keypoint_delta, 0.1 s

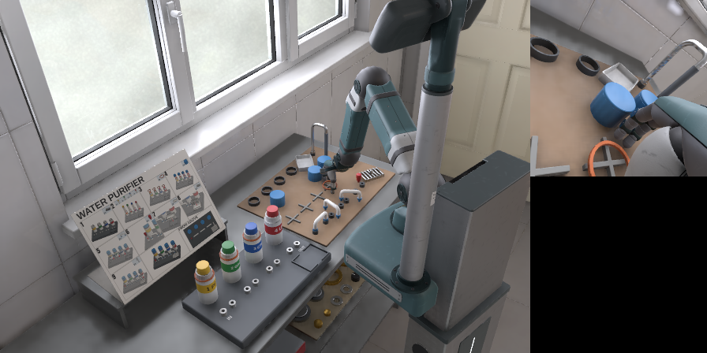R 174 1141 1569, -7 100 3, -18 -4 98, 68, tips 15 5 124, 21 88 125, 4 88 125. Base. Camera 1166, -4 57 82, 100 6 0

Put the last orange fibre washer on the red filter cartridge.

R500501499500499505501500496t500503500i500497500m500498500 B500500500
